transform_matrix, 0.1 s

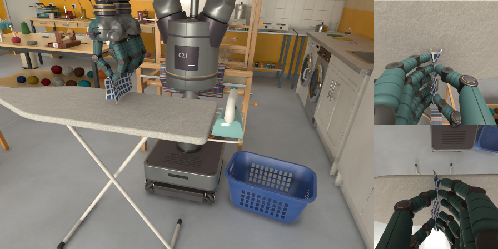R 515 -216 1022, -1 0 -100, 1 100 0, 0, tips 0 -10 228, 37 28 235, 0 18 234, -37 28 234. L 649 -221 1021, 0 1 -100, 0 -100 -1, 0, tips 0 13 230, 37 -28 235, 0 -16 235, -37 -28 234. Camera 1642 345 1340, -87 -19 -46, -23 97 3
right matrix: -1.000 0.008 -0.007 0.515 0.008 1.000 0.004 -0.216 0.007 0.004 -1.000 1.022; gripper: 0.000; thumb: 0.000 -0.010 0.228; index: 0.037 0.028 0.235; middle: 0.000 0.018 0.234; ring: -0.037 0.028 0.234
left matrix: 1.000 -0.001 -0.001 0.649 -0.001 -1.000 0.006 -0.221 -0.001 -0.006 -1.000 1.021; gripper: 0.000; thumb: 0.000 0.013 0.230; index: 0.037 -0.028 0.235; middle: 0.000 -0.016 0.235; ring: -0.037 -0.028 0.234

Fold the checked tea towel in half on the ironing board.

right matrix: -1.000 0.010 -0.006 0.516 0.010 1.000 0.004 -0.212 0.007 0.004 -1.000 1.008; thumb: 0.000 -0.002 0.225; middle: 0.000 0.004 0.227
left matrix: 1.000 -0.001 -0.001 0.650 -0.001 -1.000 0.006 -0.217 -0.001 -0.006 -1.000 1.008; thumb: 0.000 0.001 0.224; index: 0.037 -0.029 0.235; middle: 0.000 -0.002 0.230; ring: -0.037 -0.028 0.235
